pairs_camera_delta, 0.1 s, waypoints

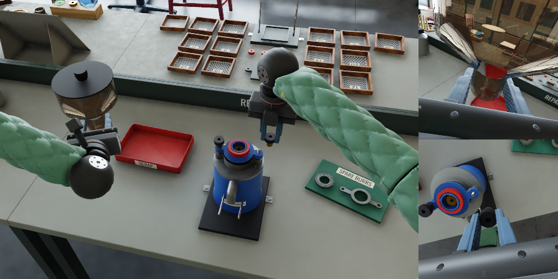R 155 -9 984, 4 69 72, 95 19 -23, 25. L -277 -45 953, -19 -58 79, 98 -17 11, 47. Base. Camera 1016, -4 -69 -72

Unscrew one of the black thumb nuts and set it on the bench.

R: position x=+41 y=+54 z=-11 rotation rx=+1.3 ry=+22.8 rz=+23.8 grip=-25 | L: position x=+2 y=+0 z=-3 rotation rx=+0.1 ry=+0.0 rz=+0.0 grip=-10 | base forward=+0 left=+0 turn_left=+0.1
